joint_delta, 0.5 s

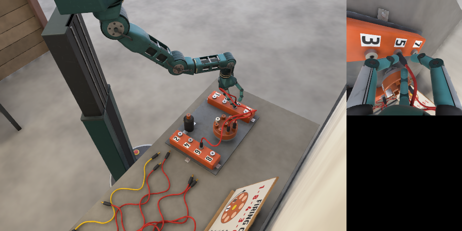R joints -14 35 51 5 -87 65, 593 59 107, 36 -45 -82, 51 -64 58, 34, tips 0 -23 153, 22 13 153, -23 13 154. Torso joints 840. Base. Camera 334 -910 1180, -5 64 -77, 100 -1 -8

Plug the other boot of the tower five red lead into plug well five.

R501500500500500499498t500500500i498499500m501500499 B500500500
